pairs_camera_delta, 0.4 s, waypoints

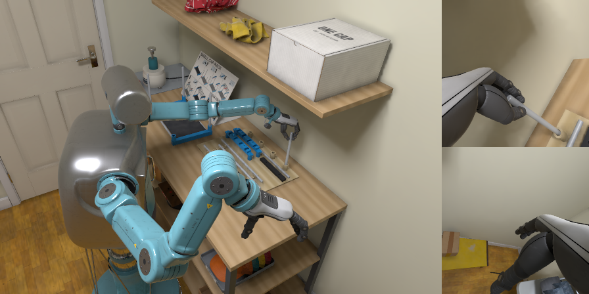R 113 189 751, 5 78 62, 100 -3 -5, 96, tips 15 -12 123, 21 106 124, 4 106 125. L 317 -44 1559, 20 75 63, -97 22 4, 5, tips 15 -36 124, 24 -56 125, 7 -56 125. Base. Camera 1122, 4 -78 -62

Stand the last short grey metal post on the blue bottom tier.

R: position x=-1 y=+0 z=+0 rotation rx=+0.0 ry=-0.2 rz=-0.4 | L: position x=+0 y=-6 z=-5 rotation rx=+0.1 ry=-0.2 rz=+0.2 grip=-5 thumb thumb_x=+2 thumb_y=-16 thumb_z=-5 index index_x=-2 index_y=+8 index_z=-3 middle middle_x=-1 middle_y=+7 middle_z=-3 | base forward=+0 left=+0 turn_left=+0.0
